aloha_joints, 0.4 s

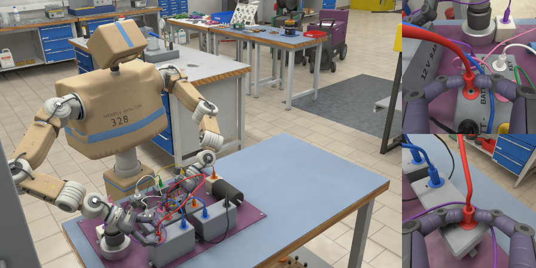R joints 53 57 -66 91 -23 -1 156, 565 -264 105, 67 55 -50, 64 -77 2, 9, tips 0 -14 129, 0 12 130. L joints 68 -3 -76 46 -47 20 127, 447 -139 85, -6 -85 -53, -100 8 -2, 9, tips 0 13 130, 0 -12 131. Torso joints 492. Base. Camera 1305 -797 906, -64 63 -44, 72 69 -4
[1.195, -0.056, -1.328, 0.799, -0.829, 0.349, 2.212, 0.07, 0.000, 0.013, 0.130, 0.000, -0.012, 0.131, 0.927, 0.987, -1.144, 1.588, -0.398, -0.022, 2.726, 0.07, 0.000, -0.014, 0.129, 0.000, 0.012, 0.130, 0.492, 0.000, 0.000, 0.000]

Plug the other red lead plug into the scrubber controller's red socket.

[1.173, -0.093, -1.369, 0.702, -0.799, 0.395, 2.166, 0.00, 0.000, -0.011, 0.111, 0.000, 0.024, 0.098, 0.926, 0.983, -1.145, 1.584, -0.398, -0.022, 2.725, 0.00, 0.000, 0.009, 0.112, 0.000, -0.021, 0.099, 0.492, 0.000, 0.000, 0.000]
